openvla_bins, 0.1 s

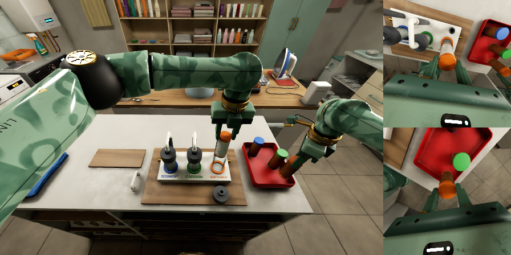R 372 116 499, 1 71 71, 66 -54 53, 41. L 111 26 467, 0 70 71, 100 1 -1, 41. Base. Head 0 45. Camera 589, 0 -71 -71

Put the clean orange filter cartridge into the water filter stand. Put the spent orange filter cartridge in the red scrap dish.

128 128 128 128 128 128 71 129 131 129 128 128 128 72 128 128 128 128 128
